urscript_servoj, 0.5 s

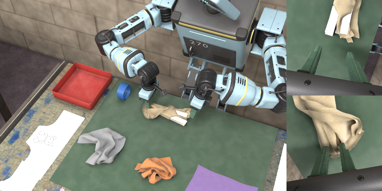R joints 104 38 -77 110 82 -98 -18, 467 -153 893, -1 0 -100, 100 -1 -1, 22. L joints 109 28 -72 106 89 -95 -13, 469 66 956, -1 -17 -99, -100 0 1, 51. Torso joints 393. Base. Camera 1405 322 2158, -58 -31 -75, -44 90 -3
servoj([1.8201, 0.6563, -1.3505, 1.9263, 1.4297, -1.7077, -0.3206]) # right
rq_move(203) # right
servoj([1.8985, 0.4888, -1.2651, 1.8518, 1.5473, -1.6662, -0.2337]) # left
rq_move(138) # left
set_torso([0.393])
set_base([0.000, 0.000, 0.0000])

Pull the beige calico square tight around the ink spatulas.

servoj([1.8193, 0.6596, -1.3499, 1.9305, 1.4299, -1.7078, -0.3198]) # right
rq_move(213) # right
